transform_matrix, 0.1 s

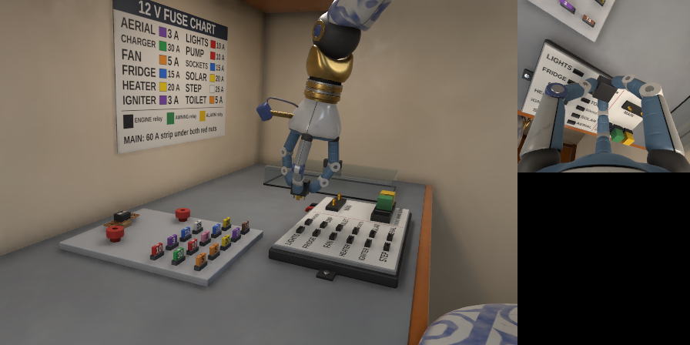R 497 -125 97, 17 1 -98, 31 -95 5, 26, tips 0 -19 145, 20 11 146, -19 10 146. Base. Camera 145 435 254, 61 -76 -21, -77 -63 5
matrix: 0.935 0.310 0.173 0.497 0.313 -0.950 0.006 -0.125 0.167 0.048 -0.985 0.097; gripper: 0.026; thumb: 0.000 -0.019 0.145; index: 0.020 0.011 0.146; middle: -0.019 0.010 0.146
base: 0.000 0.000 0.000

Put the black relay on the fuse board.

matrix: 0.947 0.277 0.165 0.460 0.282 -0.959 -0.009 -0.172 0.156 0.055 -0.986 0.097; gripper: 0.011; thumb: 0.000 -0.009 0.141; index: 0.004 0.003 0.138; middle: -0.002 0.002 0.138
